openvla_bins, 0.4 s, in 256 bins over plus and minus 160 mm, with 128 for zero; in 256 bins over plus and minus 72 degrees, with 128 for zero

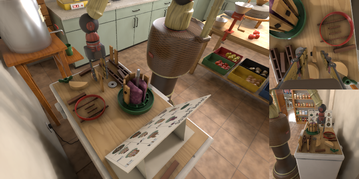R -193 -77 789, 2 76 65, -85 36 -39, 44. Base. Camera 674, 6 -68 -73

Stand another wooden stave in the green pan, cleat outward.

129 124 122 136 124 132 85 128 128 128
